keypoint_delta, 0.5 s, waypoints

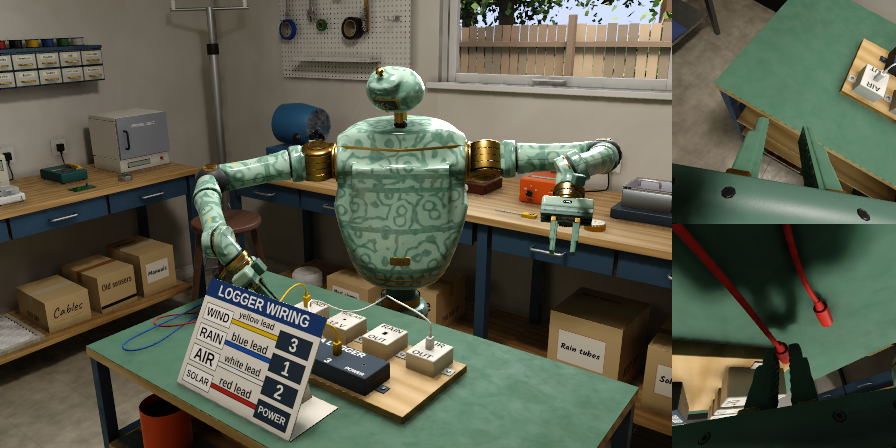R -178 680 1511, 63 78 -6, 7 2 100, 12. L 491 497 1351, -26 71 -65, -93 -1 37, 32. Base. Camera 1603, -1 30 95, 100 3 0

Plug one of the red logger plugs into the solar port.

R576369496409536471398545446 L500500500 B500500500
